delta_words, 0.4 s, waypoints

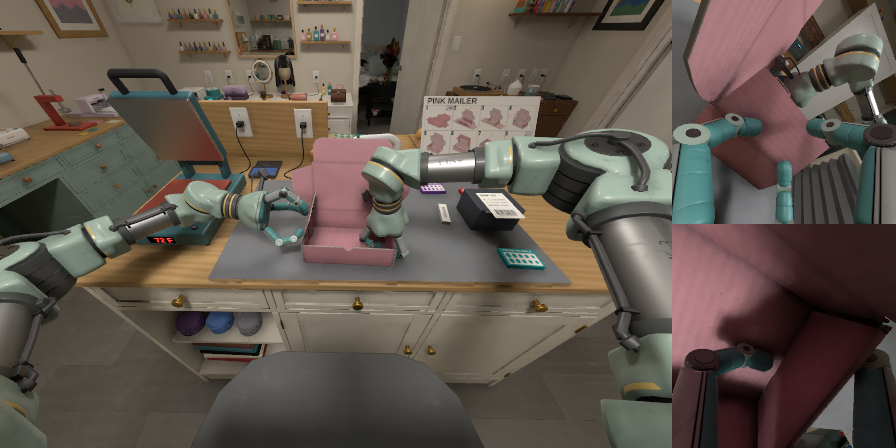R 136 435 407, 17 98 10, 98 -17 -8, 35, tips 0 -21 128, 24 14 133, -24 15 133. L -73 338 413, 99 17 -3, 16 -97 -16, 55, tips 0 35 136, 30 -17 136, -31 -18 134. Base. Head 1 41. Camera 1309, 0 66 75, 100 0 0

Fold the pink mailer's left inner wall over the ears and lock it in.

R down 11 tipnear 1 tipright 2 open 3t500494505i500499500m500499500 L right 5 down 14 away 1 tipleft 1 close 42t500483495i479512486m523513488 B500500500
